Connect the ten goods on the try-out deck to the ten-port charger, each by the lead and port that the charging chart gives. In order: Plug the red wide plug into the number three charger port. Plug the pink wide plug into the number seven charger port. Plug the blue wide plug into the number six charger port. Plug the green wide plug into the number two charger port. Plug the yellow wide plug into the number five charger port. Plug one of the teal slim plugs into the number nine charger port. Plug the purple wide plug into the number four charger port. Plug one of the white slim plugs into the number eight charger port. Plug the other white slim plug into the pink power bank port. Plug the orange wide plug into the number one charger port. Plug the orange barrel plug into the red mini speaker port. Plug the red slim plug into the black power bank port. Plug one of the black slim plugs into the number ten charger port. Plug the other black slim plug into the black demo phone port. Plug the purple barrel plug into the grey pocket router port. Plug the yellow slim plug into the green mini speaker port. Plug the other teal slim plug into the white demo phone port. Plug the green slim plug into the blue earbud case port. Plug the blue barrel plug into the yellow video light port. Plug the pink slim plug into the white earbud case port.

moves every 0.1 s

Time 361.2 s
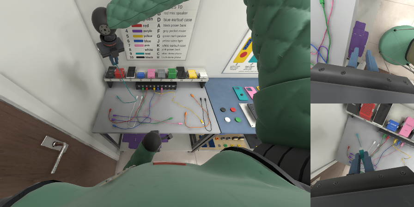C555 R442592384484596522581500559011e571500370 L503679303513594530506530405021e426681197 E491554

hold
hold
R500481498
R500463498e503486494
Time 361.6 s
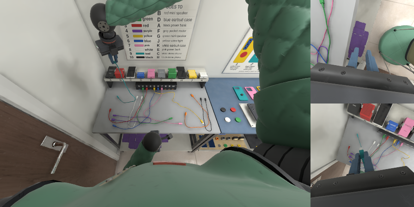C555 R442587384483596522581500559011e572499370 L504679303513594530506530405021e426681197 E491554

R500449499500501499500e503479491
R499441499499503499500e502477489
R499438499499505499500e501476488
R499437499499506500500e500476488
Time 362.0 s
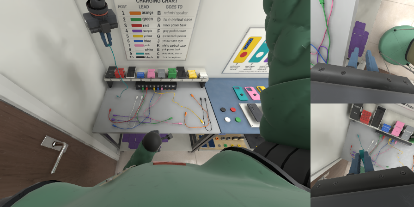C555 R442562384485596522584500554011e573488365 L503678303513594530506530405021e426681198 E491554

R500437498499507499500e499476487
R503440497499507499500e500477487
R509445494499508499500e505479486
R516454491499509499500e510481487
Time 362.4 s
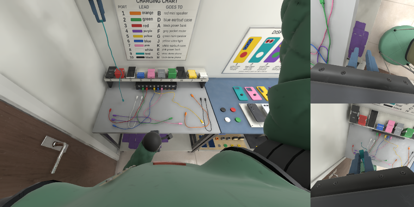C555 R445539382489597522589500545011e575476358 L504679303513594530506530405021e426681197 E491554

R522469488499509499500e515487489
R526484487499509500500e518492491
R529496486498510499500e521496493
R532500484498510499500e524497493
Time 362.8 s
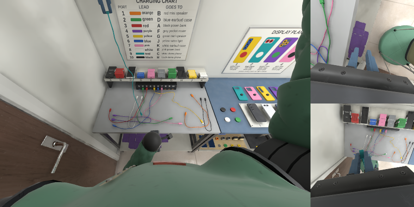C555 R456533377493597521595500531011e583471353 L503679303513594530506530405021e426681198 E491554

R537502481498510499500e530499491
R543502479498510500500e537500488
R550501475498509500500e544501485
R554501472498509499500e548503483
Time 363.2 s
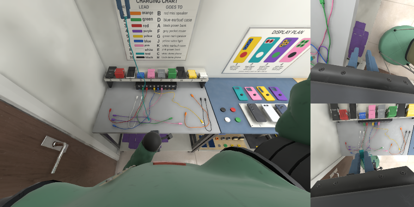C555 R475534368495598520598501518011e600470347 L503679303513594530506530405021e426681198 E491554

R555501472498509499500e548506481
R556502473498509499500e551508479
R555502473498507499500e551510478
R554502473498507499500e551513476
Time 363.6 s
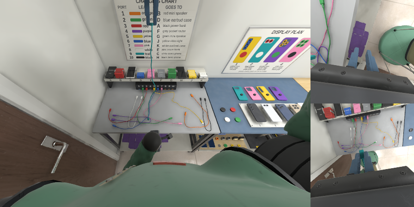C555 R499536358498598518600501506011e621472337 L503679304513594530506530405021e426681198 E491554

R553501473499506499500e550517474
R551501474499505499500e549519473
R547500476e546521474
R542500479e542522475
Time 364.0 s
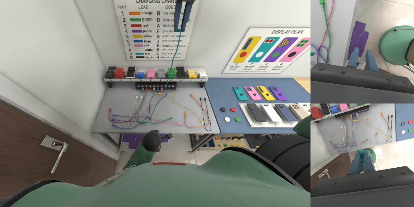C554 R520536348499598518600501500011e642479325 L503678304513594530506530405021e425681198 E491554

R534500482e534520479
R528499485
R525498487
R523498487
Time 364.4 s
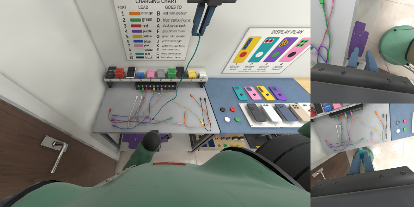C554 R533537342500598517600500500011e655487317 L502679304513594530506530405021e425681198 E491554

R519498489
R514498491
R507499495
R501499497
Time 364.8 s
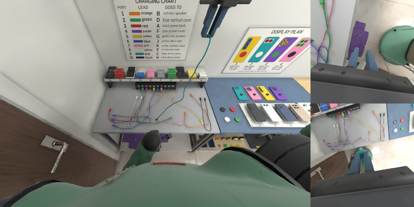C554 R538537340500599517600500500011e661492313 L502679304513594530506530405021e424681198 E491554

hold
hold
hold
hold
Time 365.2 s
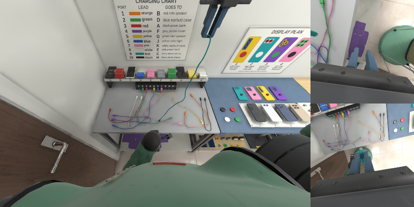C554 R538537340500599517600500500011e661492312 L503679304513594530506530405021e425681198 E491554

hold
hold
hold
hold
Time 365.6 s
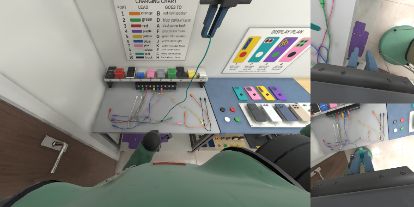C554 R538537340500599517600500500011e661492312 L502679304513594530506530405021e425681198 E491554

hold
hold
hold
hold
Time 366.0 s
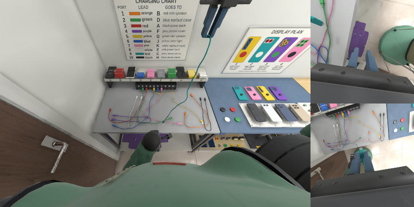C554 R538537340500599517600500500011e661492312 L502679304513594530506530405021e425681198 E491554

hold
hold
hold
hold
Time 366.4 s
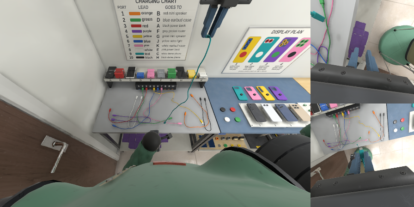C554 R538537340500599517600500500011e661492312 L502679304513594530506530405021e425681198 E491554

hold
hold
hold
hold
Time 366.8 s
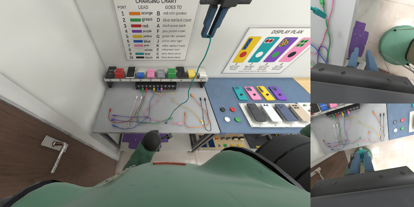C554 R538537340500599517600500500011e661492312 L502679304513594530506530405021e425681198 E491554

hold
hold
hold
hold
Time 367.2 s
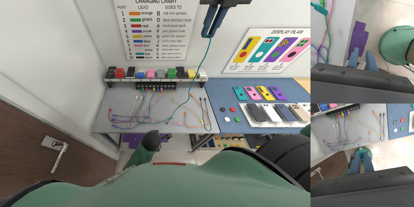C554 R538537340500599517600500500011e661492312 L502679304513594530506530405021e425681198 E491554

hold
hold
hold
hold
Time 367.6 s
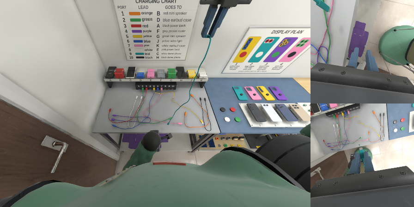C554 R538537340500599517600500500011e661492312 L502679304513594530506530405021e425681198 E491554

hold
hold
hold
hold
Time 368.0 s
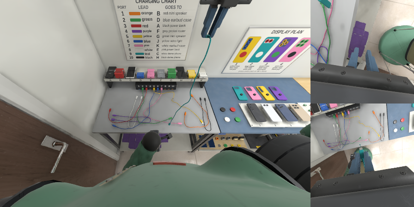C554 R538537340500599517600500500011e661492312 L502679304513594530506530405021e425681198 E491554

hold
hold
hold
hold
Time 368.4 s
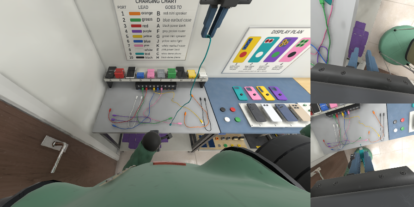C554 R538537340500599517600500500011e661492312 L502679304513594530506530405021e425681198 E491554

hold
hold
hold
hold
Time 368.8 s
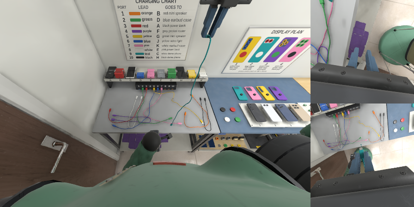C554 R538537340500599517600500500011e661492312 L502679304513594530506530405021e425681198 E491554

hold
hold
hold
hold
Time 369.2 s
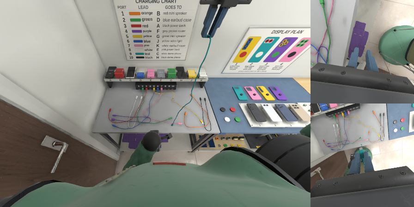C554 R538537340500599517600500500011e661492312 L502679304513594530506530405021e425681198 E491554

hold
hold
hold
hold
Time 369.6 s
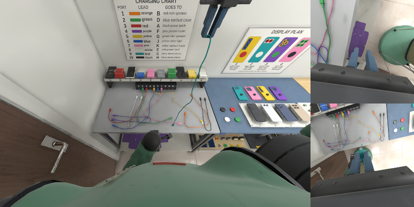C554 R538537340500599517600500500011e661492312 L502679304513594530506530405021e425681198 E491554

hold
hold
hold
hold
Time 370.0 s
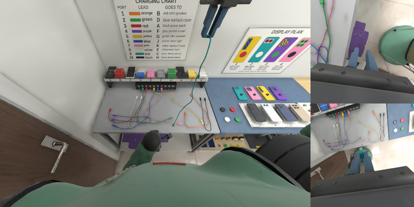C554 R538537340500599517600500500011e661492312 L502679304513594530506530405021e425681198 E491554

hold
hold
hold
hold
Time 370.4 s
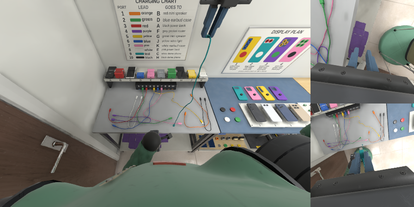C554 R538537340500599517600500500011e661492312 L502679304513594530506530405021e425681198 E491554

hold
hold
hold
hold
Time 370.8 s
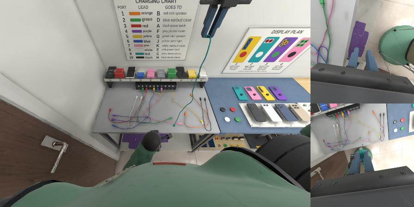C554 R538537340500599517600500500011e661492312 L502679304513594530506530405021e425681198 E491554

hold
hold
hold
hold
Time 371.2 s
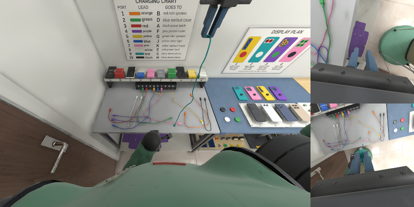C554 R538537340500599517600500500011e661492312 L502679304513594530506530405021e425681198 E491554

hold
hold
hold
hold
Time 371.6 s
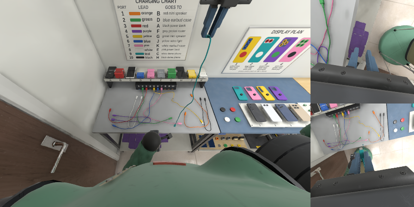C554 R538537340500599517600500500011e661492312 L502679304513594530506530405021e425681198 E491554

hold
hold
hold
hold
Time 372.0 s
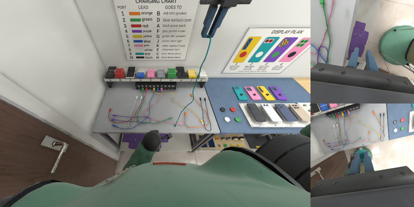C554 R538537340500599517600500500011e661492312 L502679304513594530506530405021e425681198 E491554

hold
hold
hold
hold
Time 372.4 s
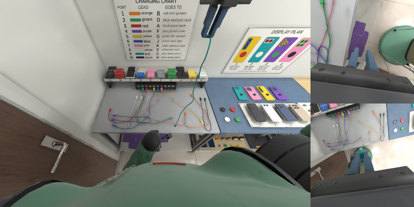C554 R538537340500599517600500500011e661492312 L502679304513594530506530405021e425681198 E491554

hold
hold
hold
hold
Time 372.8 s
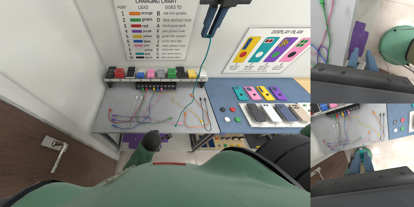C554 R538537340500599517600500500011e661492312 L502679304513594530506530405021e425681198 E491554

hold
hold
R507513501e509512496
R513528503e515523495
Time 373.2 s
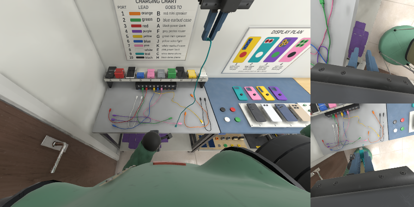C554 R541541341500599517600500500011e663493312 L503679304513594530506530405021e425681198 E491554

R503538503e506518505
R486542502
R471543501
R463540500
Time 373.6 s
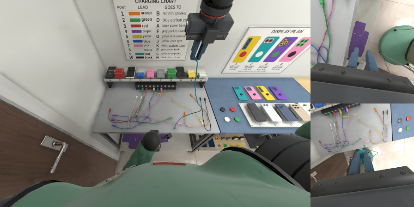C554 R533559342501599517600499500011e658496319 L502679304513594530506530405021e424681198 E491554

R461538500e466491537
R463538502e464494537
R465539506e462498538
R467539510501500501500
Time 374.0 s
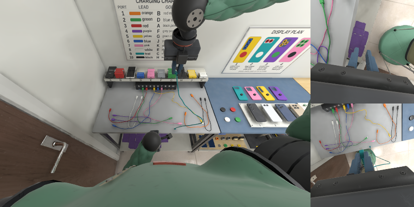C554 R519576344501599517600499500011e642492335 L503679304513594530506530405021e425681198 E491554

R469538515502500501500
R471539519503500501500
R475540523504500501500e468516531
R481540527504500500500e474518526
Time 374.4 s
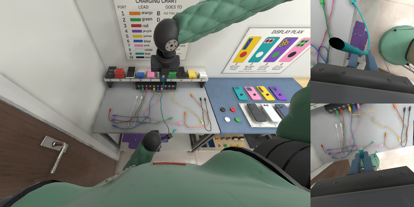C555 R508594353500598521600500500011e626496350 L503679304513594530506530405021e425681198 E491554

R488540530505500500500e482523522
R495539532506500501500e489526517
R501537534506500501500e495523512
R505539535506500500500
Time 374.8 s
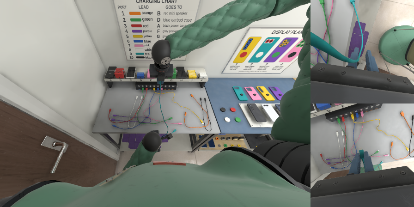C555 R506611367500596527600500500011e621505357 L503679303513594530506530405021e426681198 E491554

R509538534507500500500
R513538533507501500500
R518537531507500500500e516537502
R521536530506500500500e521544499
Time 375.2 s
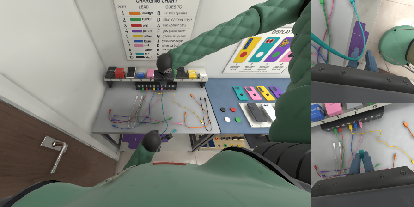C555 R512628380500593536600500501011e623518360 L503679303513594530506530405021e426681198 E491554

R525537530506500500500e522540496
R526536529506501500500e521542494
R524535530505500500500e523542492
R523536531505500500500
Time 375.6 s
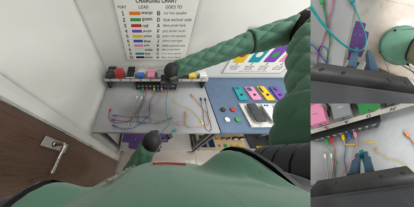C555 R522644394500591542600500500011e632535358 L503679303513594530506530405021e425681198 E491554

R521536532
R518536533503500500500e502522500
R514538531e495520504
R509540527e495531504 Le503502504
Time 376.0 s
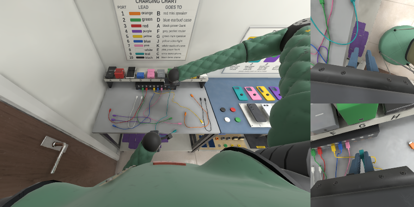C555 R529661407500589545600500500011e634545357 L503679303513594530506530405021e425681197 E491554

R505542521e496541502
R502541516e491538504
R500534510e488525506
R500524506
